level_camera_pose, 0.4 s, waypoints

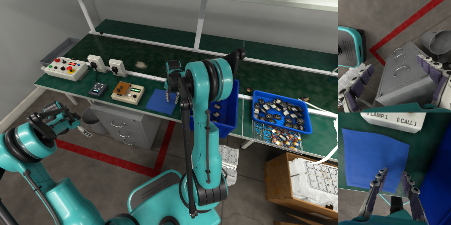R 22 734 580, 0 100 0, 95 0 -31, 40. L -532 835 412, 9 99 6, -77 3 63, 116. Camera 1524, 0 84 55, 100 0 0
R505683395500600500595500469040 L367709353509599506423503563116

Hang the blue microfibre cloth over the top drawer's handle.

R505689395500600499595500469030 L357722356511599505448501585116
